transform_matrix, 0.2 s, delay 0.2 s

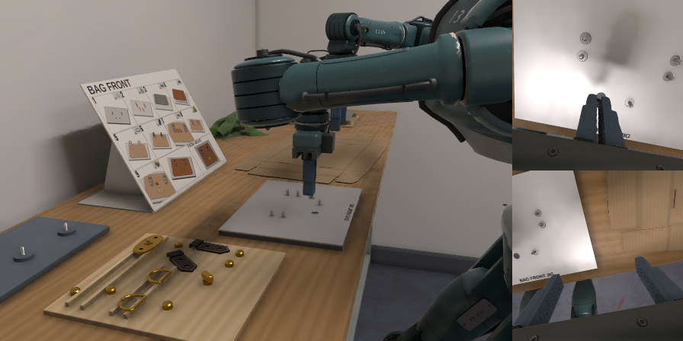R 331 -270 166, 0 0 -100, 0 -100 0, 92. L 356 -64 68, 0 1 -100, -1 -100 -1, 5. Base. Camera 186 831 371, 29 -92 -28, -95 -30 -1
right matrix: 1.000 0.000 0.003 0.331 0.000 -1.000 0.004 -0.270 0.003 -0.004 -1.000 0.166; gripper: 0.092
left matrix: 1.000 -0.007 0.002 0.356 -0.007 -1.000 0.008 -0.064 0.002 -0.009 -1.000 0.068; gripper: 0.005
base: 0.000 0.000 0.000

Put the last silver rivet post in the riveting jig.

left matrix: 1.000 -0.007 0.001 0.350 -0.007 -1.000 0.004 -0.072 0.001 -0.004 -1.000 0.041; gripper: 0.000
